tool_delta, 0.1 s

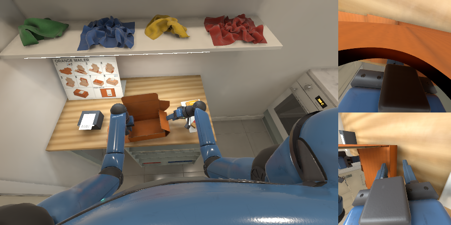R 12 784 444, -69 72 11, 71 63 32, 44. L -256 810 379, 0 100 1, 99 0 17, 3. Base. Camera 854, 0 85 53, 100 0 0

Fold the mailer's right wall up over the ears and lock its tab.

R507480508503507494501 L500500510500499500497 B500500500
